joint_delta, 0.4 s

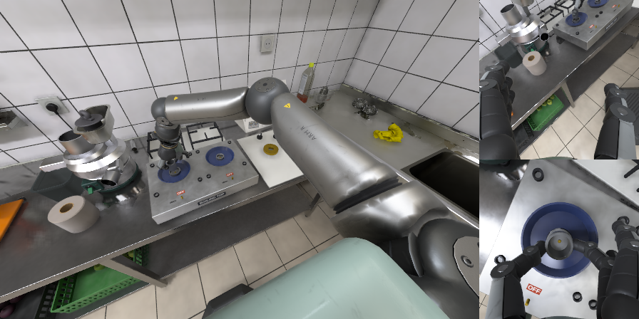R joints 100 4 -111 67 -57 5 -147, 691 50 966, 32 19 -93, 56 -83 2, 31, tips 0 -25 144, 23 78 145, 0 24 146, -23 77 145. L joints 104 143 -75 129 -64 44 134, 280 478 1159, 73 -46 -51, -65 -70 -30, 126, tips 0 76 145, 23 -74 147, 0 -74 147, -23 -74 147. Torso joints 746. Base. Head -24 45. Camera 128 -30 1475, 65 -28 -71, -40 -92 0

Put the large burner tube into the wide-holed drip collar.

R498501499502503496501485t500531486i500500500m500454473r500500500 L500500500499500500499500 B500500500
